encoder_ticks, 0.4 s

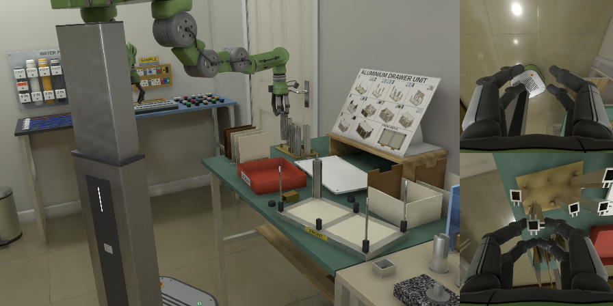R joints 4 42 34 15 144 112 -91, 673 -243 179, 0 0 -100, -64 -77 0, 21, tips 18 -19 146, 18 18 146, -18 6 142, -18 -5 142. L joints 39 -20 89 43 120 149 -131, 403 452 239, 0 0 -100, 85 -53 0, 40, tips 18 28 147, 18 -28 147, -18 -28 147, -18 27 146. Torso joints 822. Base. Camera -992 -1248 621, 75 59 -30, 60 -80 -6
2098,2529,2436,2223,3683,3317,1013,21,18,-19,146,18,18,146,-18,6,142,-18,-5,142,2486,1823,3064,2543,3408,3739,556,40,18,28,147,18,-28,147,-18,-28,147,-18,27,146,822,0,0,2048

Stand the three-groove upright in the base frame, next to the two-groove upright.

2117,2414,2679,2208,3583,3492,936,6,18,-8,143,18,2,141,-18,4,142,-18,-4,141,2487,1821,3065,2544,3408,3739,555,39,18,28,146,18,-28,146,-18,-28,146,-18,28,146,822,0,0,2048
